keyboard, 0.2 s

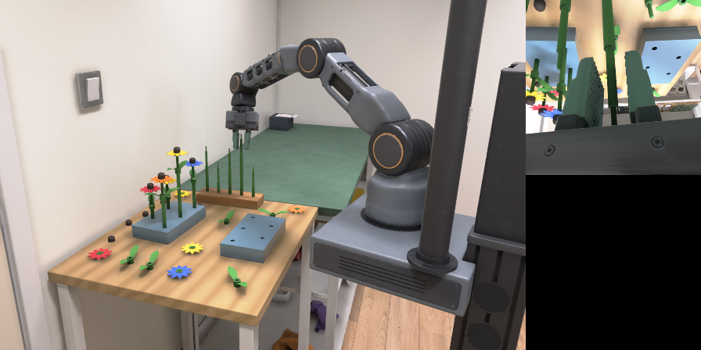R -64 347 1345, -4 95 -31, 99 0 -14, 22. Base. Camera 544, 0 31 95, 100 -1 0

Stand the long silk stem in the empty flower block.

> f1 x22
